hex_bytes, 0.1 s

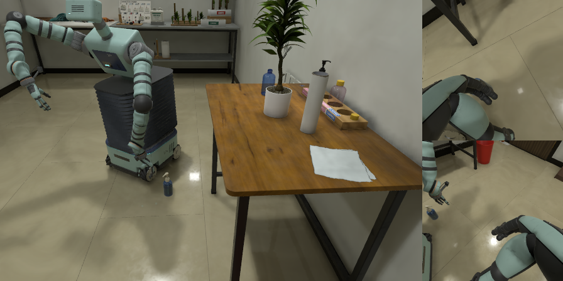R -849 537 1318, 32 82 48, 31 39 -87, 80, tips 13 -7 104, 18 86 105, 4 86 105. L -366 954 1244, -31 91 -28, -85 -40 -36, 51, tips 13 -8 105, 20 -71 105, 5 -72 105. Base. Camera 1180, 1 49 87, 100 -2 0

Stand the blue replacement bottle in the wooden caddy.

8008008008008008000298008008008008008008008008007917147CD8A078B928604800800800800800800800800800800800800
